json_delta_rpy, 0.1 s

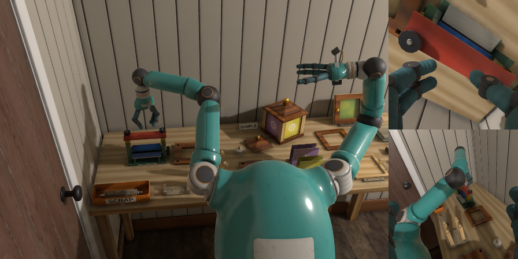R 311 -123 1294, 22 96 -19, 96 -25 -16, 126, tips 0 -75 146, 12 74 147, -12 74 147. L 500 472 975, 0 0 -100, -55 83 0, 38, tips 0 28 145, 12 -28 147, -12 -27 146. Base. Camera -822 247 1878, 81 1 -58, -1 -100 -3

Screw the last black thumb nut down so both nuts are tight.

{"left": {"position": {"x": -1.3, "y": 23.0, "z": -0.6}, "rotation": {"roll": 0.0, "pitch": 0.1, "yaw": 4.0}, "grip": 0.31}}
